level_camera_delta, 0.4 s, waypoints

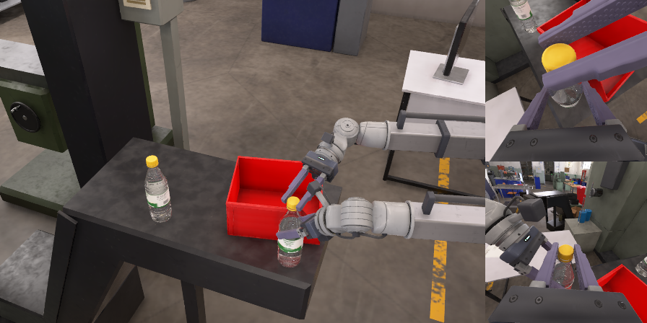R 119 720 744, -61 33 -72, -77 0 64, 31. L 122 812 745, -46 72 52, 74 -1 67, 64. Camera 936, 0 63 78, 100 0 0

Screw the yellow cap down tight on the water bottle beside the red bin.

R500499498500531500495 L501499501499469501490
